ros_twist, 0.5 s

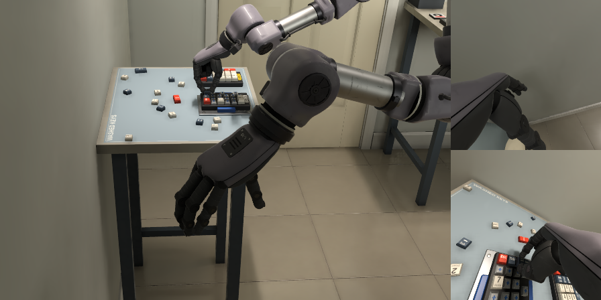R 254 -361 53, -1 0 -100, 82 -58 -1, 4, tips 15 32 124, 21 56 125, 5 44 63, -12 43 55, -28 39 51. L 487 386 215, 0 0 -100, -100 0 0, 96, tips 15 12 123, 26 -105 124, 5 -106 125, -16 -106 122, -40 -102 103. Base. Camera 724 992 700, -32 -80 -51, -94 35 4

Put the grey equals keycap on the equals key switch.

right_twist: {linear: {x: 0.005, y: -0.003, z: -0.009}, angular: {x: 0.00, y: -0.02, z: -0.02}}
right_gripper: {position: 0.003}
right_thumb: {thumb_x: -0.006, thumb_y: -0.022, thumb_z: 0.005}
right_index: {index_x: 0.002, index_y: 0.021, index_z: 0.008}
right_middle: {middle_x: 0.000, middle_y: 0.000, middle_z: 0.000}
right_ring: {ring_x: 0.000, ring_y: 0.000, ring_z: 0.000}
right_little: {little_x: 0.000, little_y: 0.000, little_z: 0.000}
left_twist: {linear: {x: 0.000, y: 0.000, z: 0.000}, angular: {x: 0.00, y: 0.00, z: 0.00}}
left_gripper: {position: 0.096}
left_thumb: {thumb_x: 0.000, thumb_y: 0.000, thumb_z: 0.000}
left_index: {index_x: 0.000, index_y: 0.000, index_z: 0.000}
left_middle: {middle_x: 0.000, middle_y: 0.000, middle_z: 0.000}
left_ring: {ring_x: 0.000, ring_y: 0.000, ring_z: 0.000}
left_little: {little_x: 0.000, little_y: 0.000, little_z: 0.000}
cmd_vel: {linear: {x: 0.000, y: 0.000}, angular: {z: 0.000}}
